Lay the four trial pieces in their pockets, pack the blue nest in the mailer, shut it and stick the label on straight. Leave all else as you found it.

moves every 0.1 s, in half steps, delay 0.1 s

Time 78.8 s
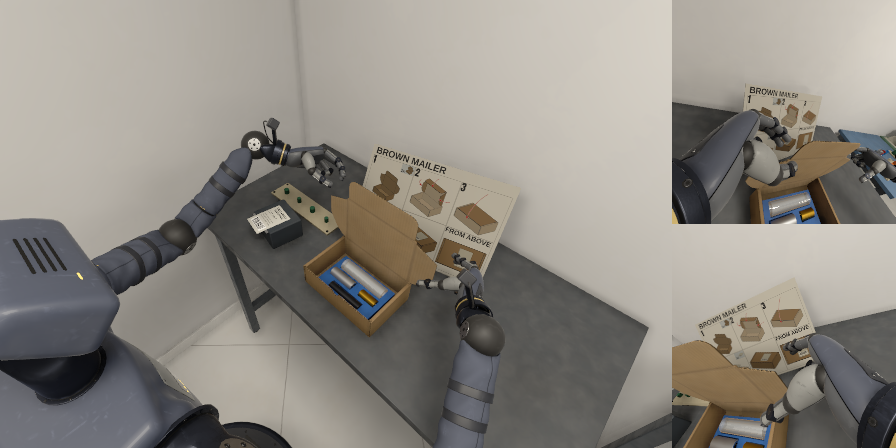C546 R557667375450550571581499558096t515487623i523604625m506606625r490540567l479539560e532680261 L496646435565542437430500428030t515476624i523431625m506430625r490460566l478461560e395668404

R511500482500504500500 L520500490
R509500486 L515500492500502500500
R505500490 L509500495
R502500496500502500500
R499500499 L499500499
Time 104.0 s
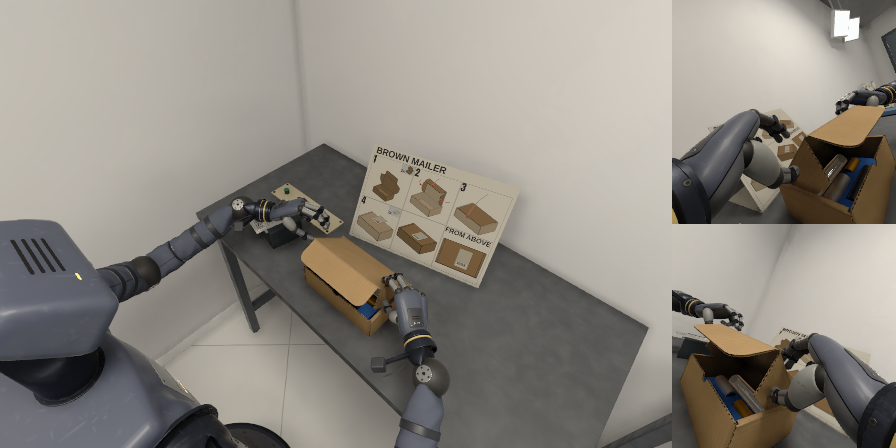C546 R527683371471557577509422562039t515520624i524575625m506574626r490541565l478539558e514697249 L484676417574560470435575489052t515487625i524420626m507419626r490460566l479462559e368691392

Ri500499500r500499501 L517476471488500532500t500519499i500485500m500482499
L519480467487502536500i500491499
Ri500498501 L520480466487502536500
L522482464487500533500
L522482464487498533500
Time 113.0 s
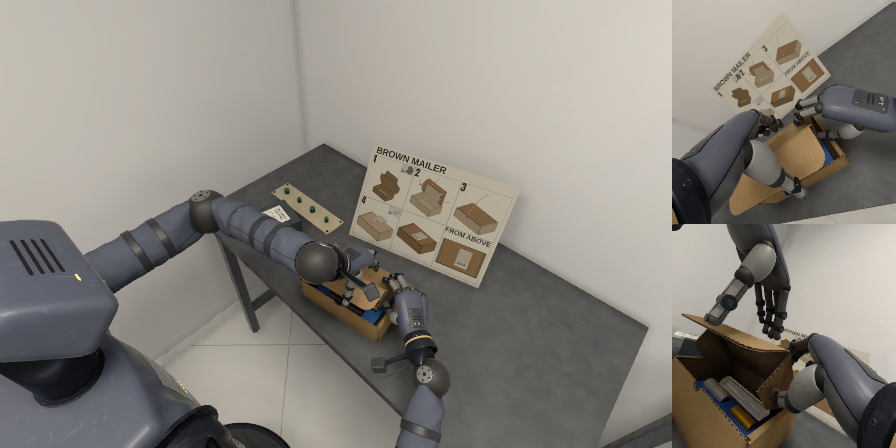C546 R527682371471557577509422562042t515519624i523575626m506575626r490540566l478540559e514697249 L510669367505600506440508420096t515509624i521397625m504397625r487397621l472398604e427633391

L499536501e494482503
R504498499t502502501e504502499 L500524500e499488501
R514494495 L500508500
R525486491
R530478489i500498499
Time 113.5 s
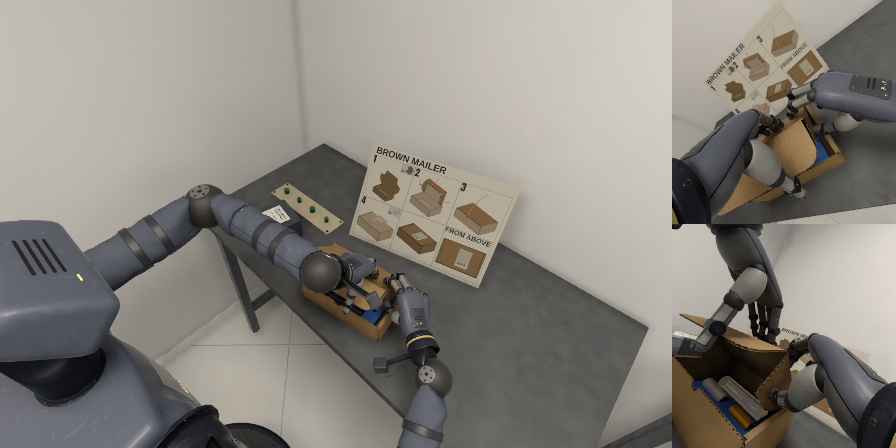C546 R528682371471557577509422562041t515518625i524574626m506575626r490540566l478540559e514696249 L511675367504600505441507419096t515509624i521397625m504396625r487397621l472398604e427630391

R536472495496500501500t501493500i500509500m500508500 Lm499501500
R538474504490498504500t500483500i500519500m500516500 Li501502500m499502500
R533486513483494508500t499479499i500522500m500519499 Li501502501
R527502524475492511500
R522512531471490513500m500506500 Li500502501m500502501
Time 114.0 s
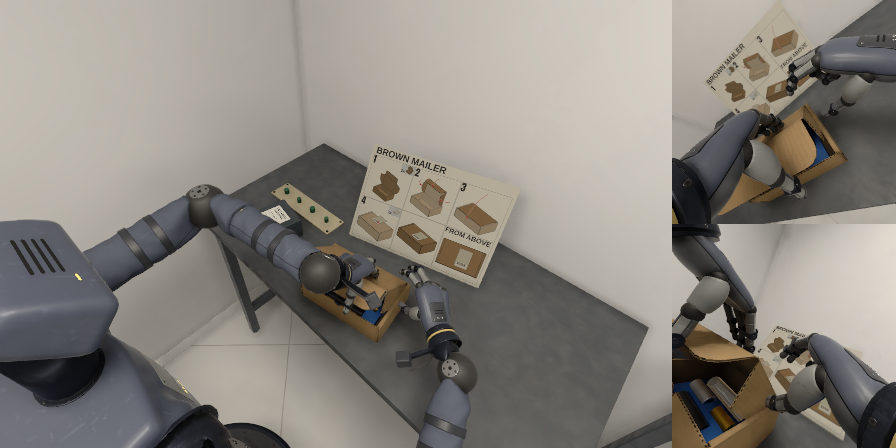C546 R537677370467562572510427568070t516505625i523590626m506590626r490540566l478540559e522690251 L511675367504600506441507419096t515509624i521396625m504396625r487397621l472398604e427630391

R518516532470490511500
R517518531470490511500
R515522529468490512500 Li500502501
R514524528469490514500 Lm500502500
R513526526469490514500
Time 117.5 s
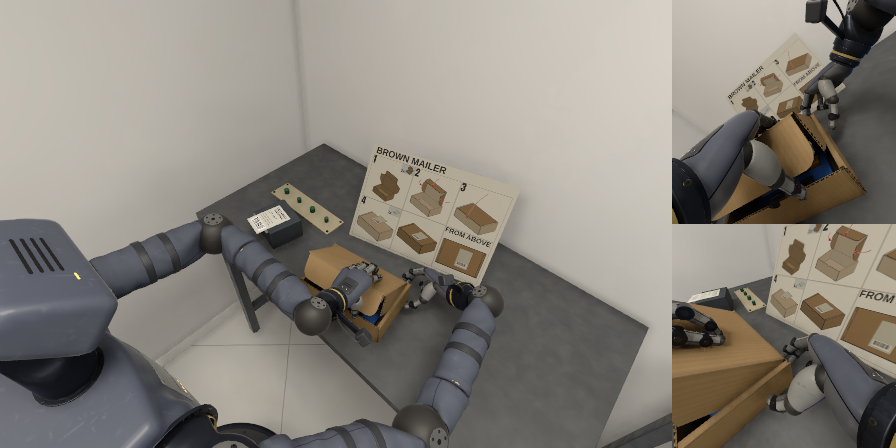C546 R543701383432574504505500600059t515510624i524584625m506584625r490540566l479540559e532671292 L515687373525590535446543427096t515510624i520399626m504397626r487397621l472398604e427650390

L512510516484500512500t500496501i500501500m500501500r500505500l501504502
L508510512481500512500t499492502i500503501m500502500
L504512507479500513500t499493502e501490501
Ri499497499 L501518504481500515500t500496501i500503501r500502501e503490500
L501522501481500515500t500499500m500503501r500502501e503500497
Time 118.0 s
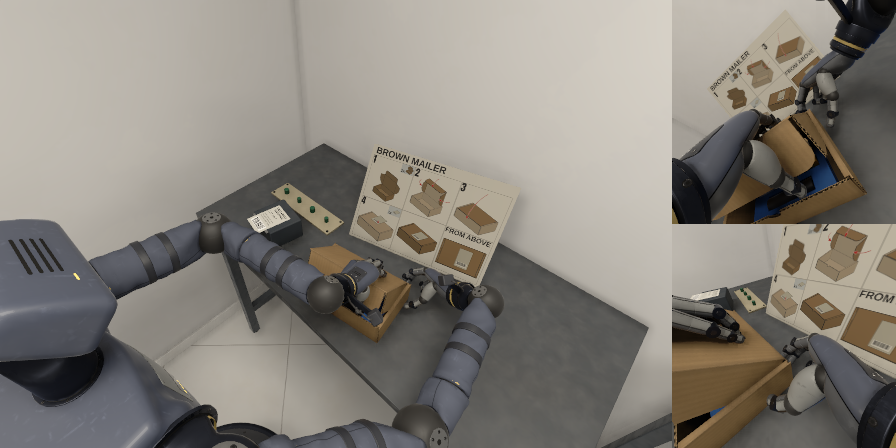C546 R543701383432574504505500600059t515510624i524584625m506584625r490540566l479540559e532671292 L518689377516596522443527422096t515508624i521396625m504396625r487399621l472401605e427649390

L496518496485500511500i500503501
Ri500497500 L491514490490500507500t500499500i500502501m500502501r501500500
L491510487490500507500t501499501
Ri500497501 L489506485488500508500r500499500
Lt500499501i500502501r500501500
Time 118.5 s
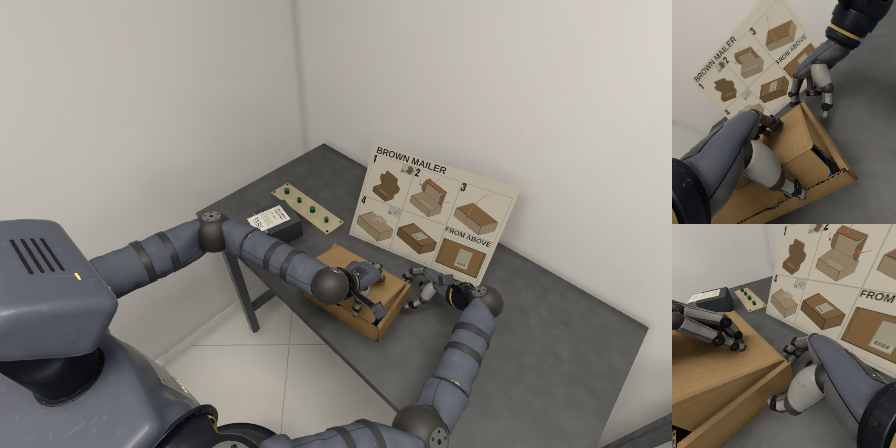C546 R543701383432574503505500600058t515510624i523583625m506584625r490540566l479540559e532671292 L517691375508599510442513420096t515510624i521395624m504393625r488398621l472402606e427649390

Ri500501500 Lt500495501i500505502m500506501
L496508496496500504500t500490502i500507502m500507501r500503501
Ri500502500 Lt500489503i500508503m500508501
Lt500488503m500509501
Lt500488503i500509503r500503501
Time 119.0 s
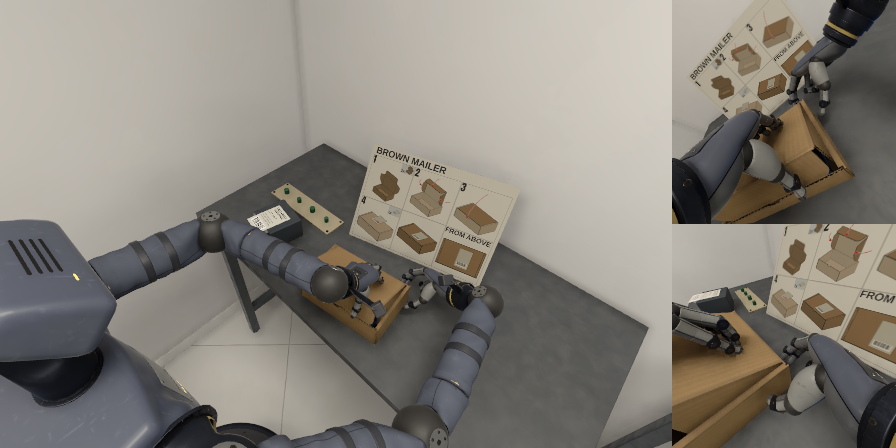C546 R543701383432574503505500600058t515510624i523583625m506584625r490540566l479540559e532671292 L515691374507599508441510420096t515508624i521394624m504392624r488397621l472402606e427649390

Lt500490502
L496504496
L492496491496502504500t500493501i500508502r500502500
L484490482494502505500t500495501r500501500e497488505
L477488472491502508500t500498500i500506502r500501500e498472507
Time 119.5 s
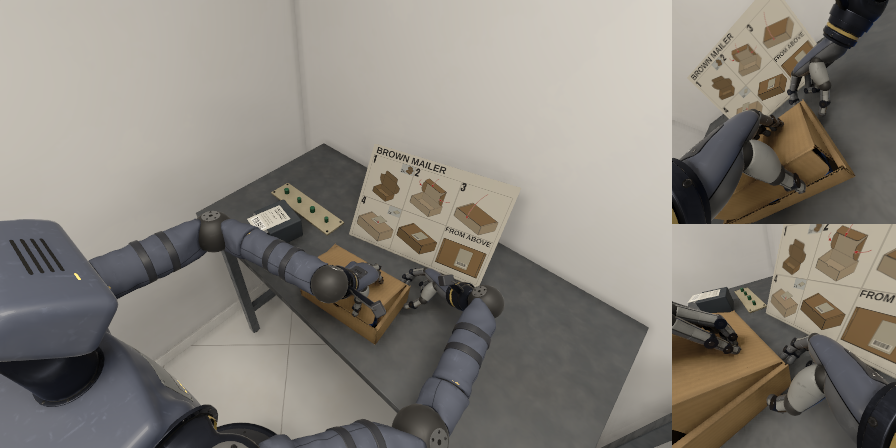C546 R543701383432574503505500600058t515510624i523583625m506584625r490540566l479540559e532671292 L515690373506599508441510420092t516502626i521396625m504395624r488398622l472402606e427648390

L476492468488500508500t500501500i500502501l500501501e503472503
L479498470488500508500t500503499
R506490497500496497500 L484510479490500509500t500504499i500499499m500499500r500498500l500496498
R513474494503490495500 L491522490490500509500t500507498i500497499m500499500
R512460489509486489500 L495532494487500509500i500497499
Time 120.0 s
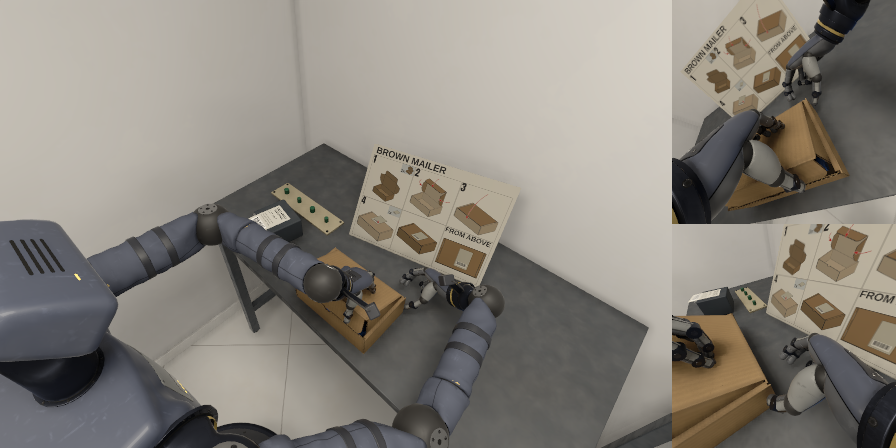C546 R543700383433574503503500600058t515510624i523583625m506584625r490540566l479540559e532670293 L510688367501600500440501420090t515503625i521400626m504397625r488399622l473403606e426644391

R501460486514486482500 L496534496487500509500i500497499m500501501
R494464484518486478500 L499526499491500508500i500497499
R490468480520484477500 Li500498499
R488474478520484477500 L497496500e498484504
R488484478520486477500 L494470503497500500500m500503502e492458512
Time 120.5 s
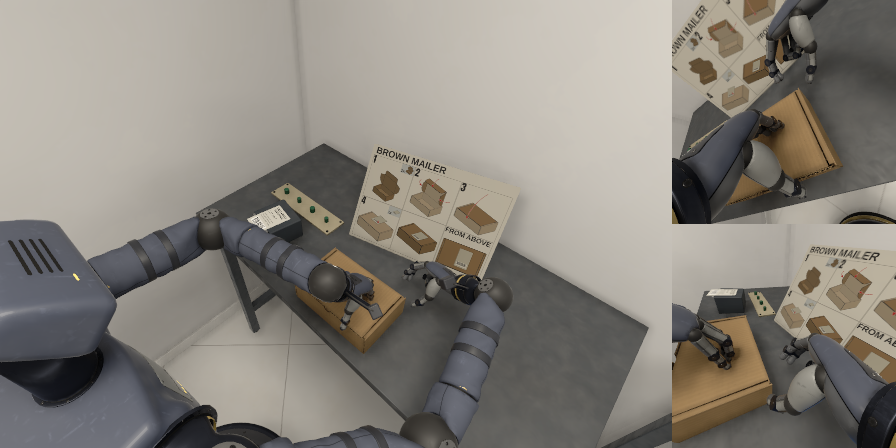C546 R544692380444583504491489599058t515510624i523583625m506584625r490540566l479540559e535669287 L509693366495600494440492420096t515509624i521399626m504395624r488397622l472398604e427647391

R487492474518486478500 L482454516502502493500t500489501i500504500m500510501r500508500l500506503e477458526
R483494469520486477500 L457464530509504484500t500486501i500507499m500511500r500512500l500509504e451476544
R482502468520484477500 L437484540514506477500t500488500m500510499r500511500l500509504
R482506468520484477500 L431494551519508473500t500490500i500503498m500511500r500512500l500508503
R483512467520486477500e497508443 L428502554519508473500t500489500i500507499m500512500r500512500l500512502
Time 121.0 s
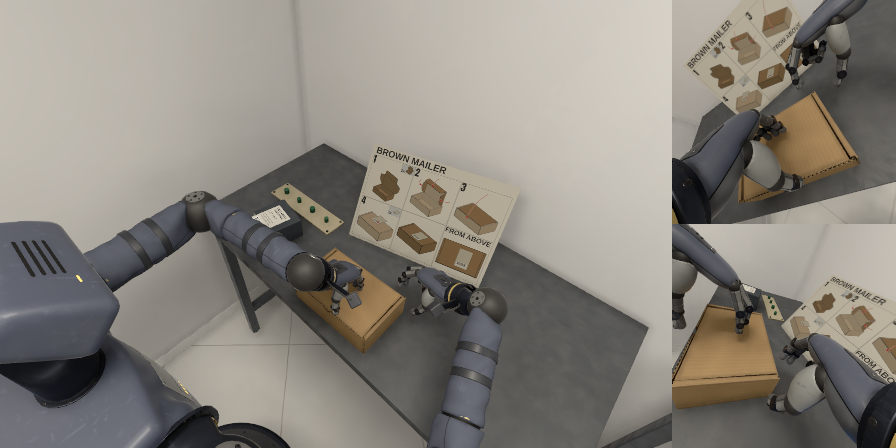C546 R541689372464592515471474592058t515510624i523583625m506584625r490540566l479540559e536672275 L501686371506600499438503422072t515496625i521409626m504407625r488408622l472407608e417640400

R484514464520486477500e496508442 L428502551517508471500t500488500i500511500m500512500r500512500l500514501
R482514462518484478500e495508446 L426500550517508471500t500490500i500511500m500512500r500512500l500511500
R481514464518484478500 L428502551519508473500t500491500i500512500m500512500r500510500l500509499
R487510474515488484500 L428502554520506471500t500497500i500512500m500505500r500505500l500503500
R494506487509494492500 L428504554519506470500t500497500i500505500m500504500r500503500l500503500e375522510
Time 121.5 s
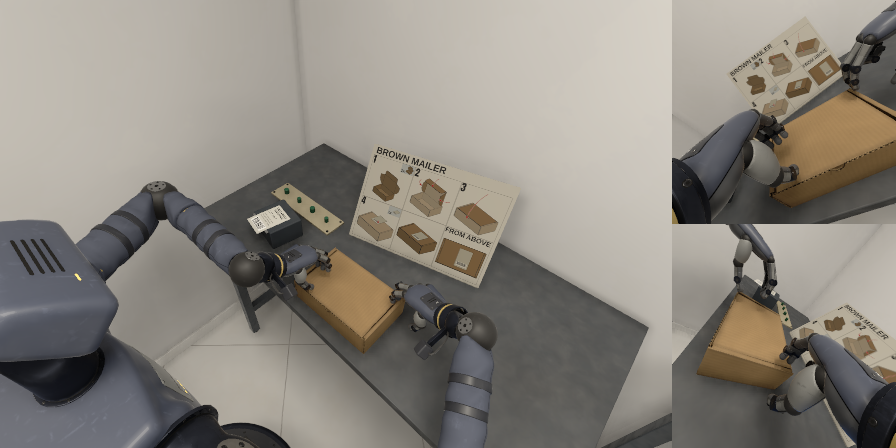C546 R537692363482594528452467581058t515510624i523583625m506584625r490540566l479540559e534674259 L483685386533593515437533430040t515480625i521423626m504427626r488427622l472425609e387644412

L429506553517508471500t500498499i500501499e367518501
L428506554517508474500t501488497i500505499m500505499e366518488
L426508555520506477500t500496499i500503499m500501499e372516477
L425510557518506478500t500491498i500506499m500502499e379512466
L424514560518506481500t499505502i500499501m500498501e383506459
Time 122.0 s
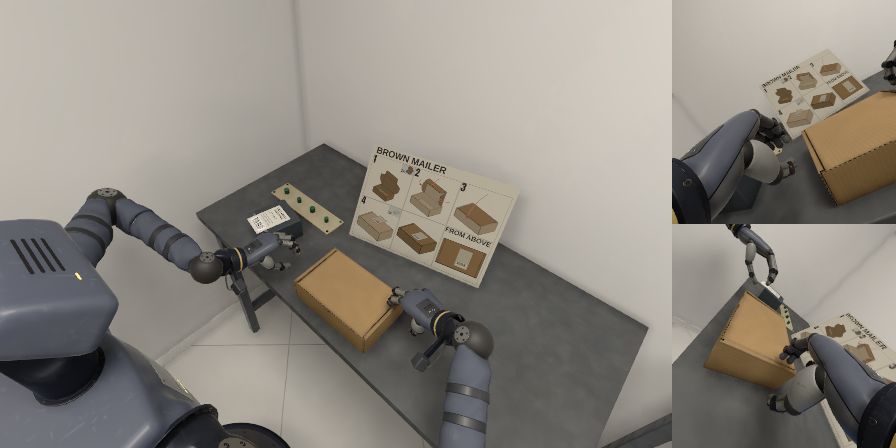C546 R536693361485594532449465579058t515510624i523583625m506584625r490540566l479540559e534675257 L464686402556578527445560442024t516471623i521432625m504432625r488430622l472428609e352649411

L424516562519504485500e398504455
L424518565519504488500t500506501e411496454
L424520565518502490500t500502500e420492456
L421522565519502491500e437490460
L421522565519502491500e450488465
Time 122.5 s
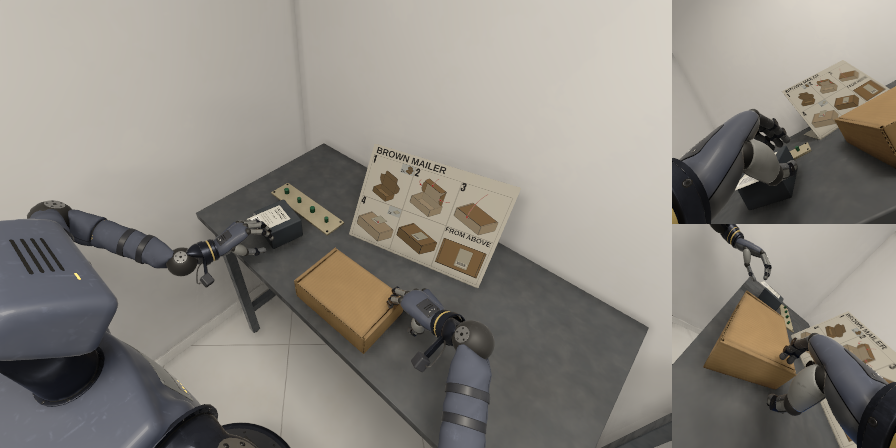C546 R536693361485594532449465579058t515510624i523583625m506584625r490540566l479540559e534675257 L444690419567565537452575456029t515476624i521431626m504431626r488430622l472428609e325649400

L423522567517502492500
L423522567517504492500
L441518551514504495500
L472508523
L496500504501500499500
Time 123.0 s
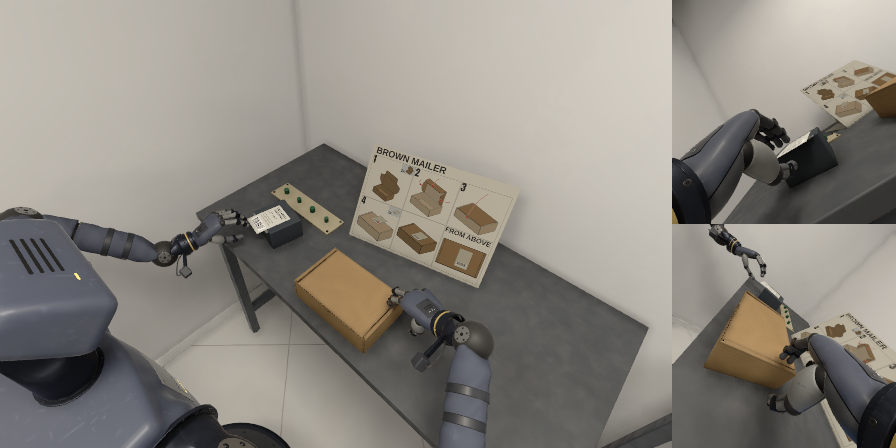C546 R536693361485594531449465579058t515510624i523583625m506584625r490540566l479540559e534675257 L424696436572554544456584470030t515476624i521431626m504431626r488430622l472428609e315646392

hold
L501500499
Rt504502501i501504500
Rt530518499i502519497m500512502r500500505l500499501
Rt551542486i502535491m500536499r499507532l499500516
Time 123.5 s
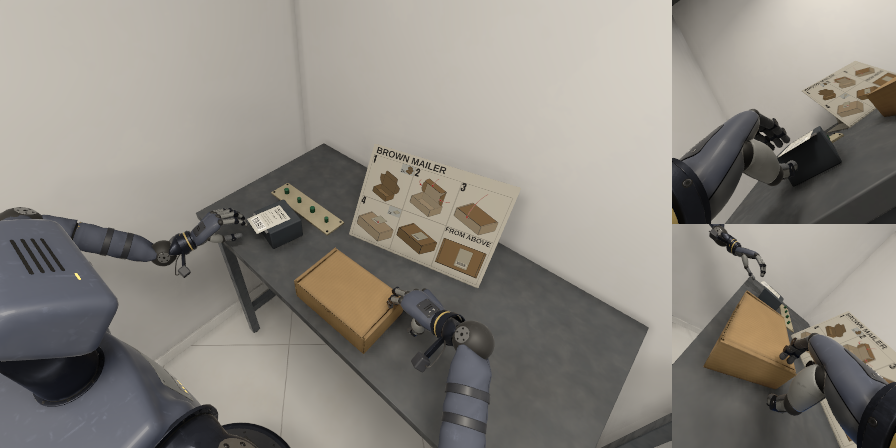C546 R536693361485594531449465579059t516510625i523584625m506584625r490540566l479540559e534675257 L423696437572553544456585470030t515476624i521431626m504431626r488430622l472428609e315646392

Rt548562468i502544481m499555486r494547553l492520540
Rt517569456i501538477m498551476r494592532l482563536
Rt488555462i501522483r494589499l480576510
Rt484528481i500509491m499512489l488556487
Rt490509495i500504495m500504496l498522487
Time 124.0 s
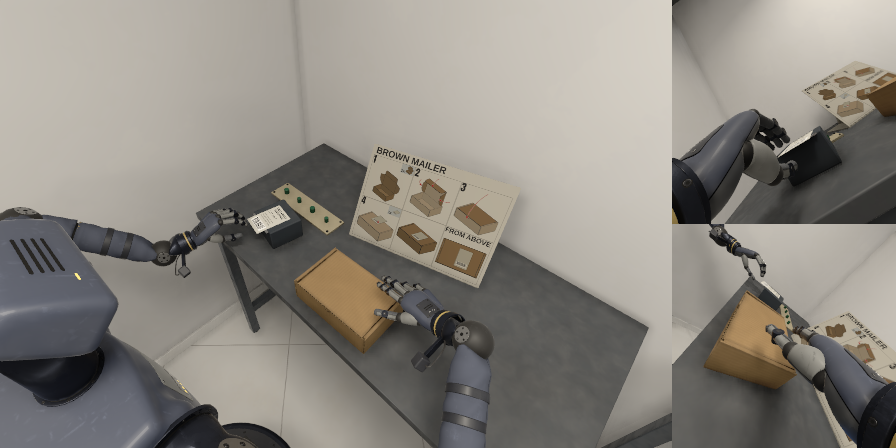C546 R536693361485594531449465579036t570593580i526640601m504649606r484624614l462596603e534675257 L423696437572553544456585470030t515476624i521431626m504431626r488430622l472428609e315646392

Rt494503499m500502498r499508492l501508493
R484508503r499506494l501505495 L508500503t500498500i500502500m500501500r500504500l500504500
R456524507499498501500 L523502514t500493499i500504499m500503499
R433536512499496501500 L534502523t500498500i500501500m500501500
R428540516500494500500 L537502526t500495499i500503499m500502499
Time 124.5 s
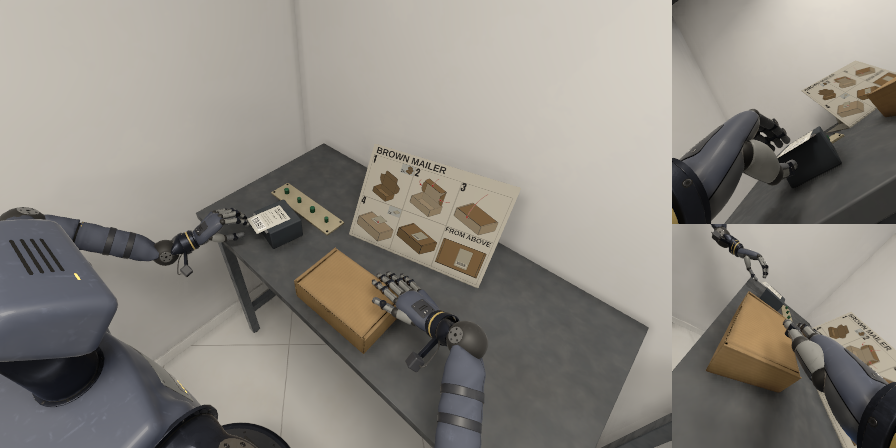C546 R532695362484594531449465578029t556604574i526644597m504653602r482644598l460622586e533676257 L426696438572553544456585470026t515473624i521433625m504432626r488433622l472431609e317647393

R431540513500494500500 L527500519t500499500i500502500m500503500r500504500l500504500
R440536511500496500500 L514500506t500497500i500504500m500505500r500505500l500506500
R456532507 Lt500498501r500505500l500506500
R477528502500498500500 Lt500497500i500504500m500505500r500505500l501506500
R492528500 Lt500496500i500504500m500505500r500505500l501506500
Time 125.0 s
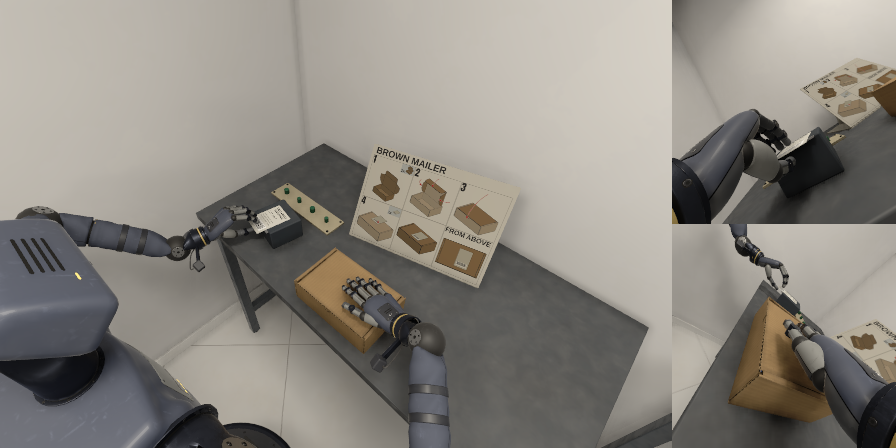C546 R516705365483594530446466577029t556604574i526644597m504653602r482644598l460623585e529682257 L432696442572553544456585471018t515469624i521437625m504436625r488438622l472436609e321650397

R500526500 Lt500496500i500504500m500505500r500505500l500506500
R504520504 Lt500496500i500504500m500505500r500505500l500506500
R507510510 Lt500496500i500504500m500505500r500505500
R508508517m500499502 Lt500496500i500505500m500505500
R510506520i500498502m499499502 Lt500496500i500505500m500505500
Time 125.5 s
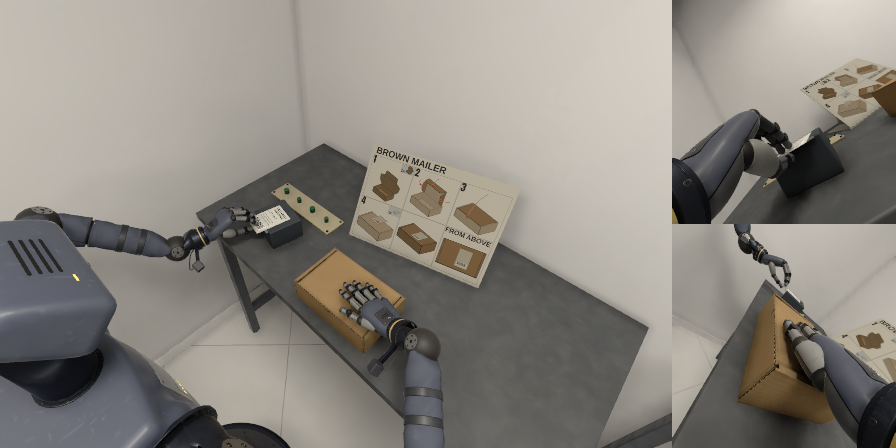C546 R514710366482593531445464575031t556604574i527645595m505655599r483646596l460623585e527685258 L431696442572553545456585471004t515463624i521443625m504445625r488447622l472446610e321650396

R510506520i500498503m499497504 L500490503t500495500i500505500m500501500
R510506520r500498502 L499474501t500495498i500501499m500502498l500503500
R509506519i499497503r500498503 L492458497t500491497i500502498m500503498r500502499
R510506518i499499501m498497504 L484448491t500489495i500505497m500503498
R509492513i498498502m498496504r499498503 L474442483t500491497
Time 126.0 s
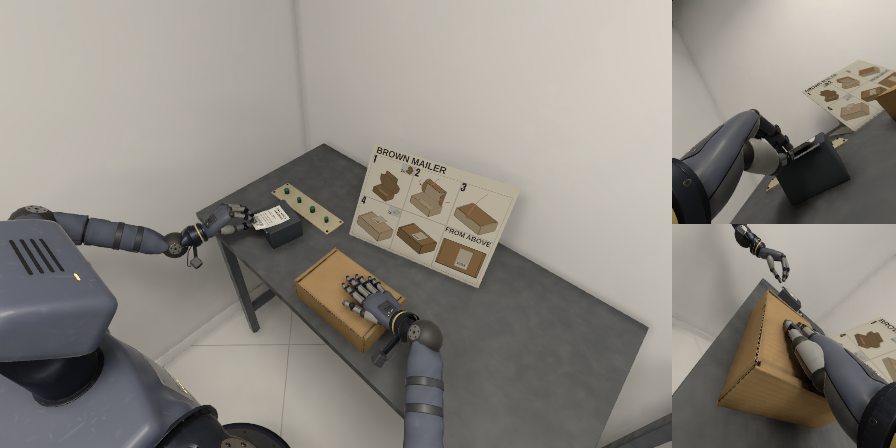C546 R517710371482593532445464575031t556604574i528645595m505655600r483646596l460623585e527686263 L431691441572553544456585470000t516460624i521447625m504447625r488449622l472449610e319648395

R507468507i498497504m498495505r499498502 L470438479i500506498m500503499
R519450491496506498500i499498502r499498502 L465438473
R540442467499514499500i500500499m500501500r500500499 L461440465
R557442449500520500500m501502498r500501499 L485452457501500499500
R566446441500524500500m501502498e521454433 L534474448503496497500
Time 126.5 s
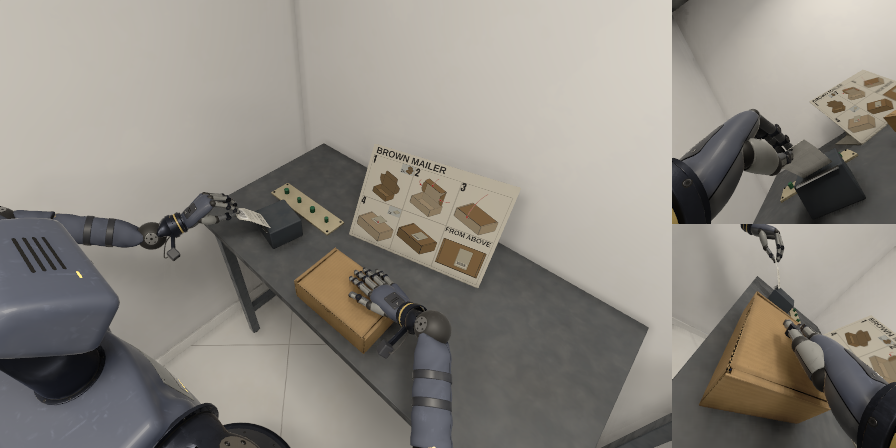C546 R520703372484594530447466577028t556604574i526642598m503651604r482643599l460623585e530681262 L423677436572553544456585470000t515459624i521448625m504448625r488450621l472450610e307639385

R556462455500520500500r500501499 L575494449504494496500
R529482482m500499500 L594504449503492497500e571538568
L598506447503492497500
R499500501 L598504447503492497500
Rm500505494 L596504446503492497500
